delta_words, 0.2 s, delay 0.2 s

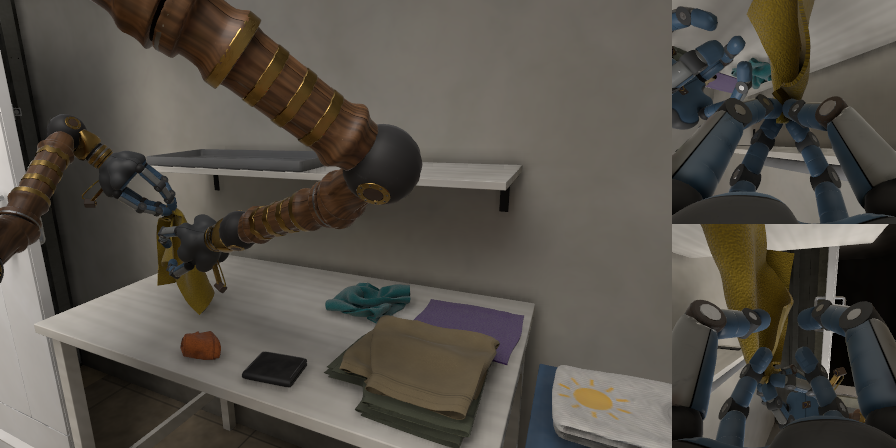R -400 335 1074, -69 34 64, -66 -67 -35, 47, tips 0 -34 179, 34 0 178, 0 33 179, -34 0 179. L -447 236 1145, 68 71 21, -69 50 52, 5, tips 0 11 179, 12 -2 180, 1 -14 180, -16 1 178. Base. Camera 545, -1 25 97, 100 3 0

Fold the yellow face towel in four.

R left 15 down 7 away 12 tipaway 0 close 13t500506500i494500500m500492500r507500500 L right 0 tipaway 0 close 5t500484491i475502484m499527483r521499487 B500500500
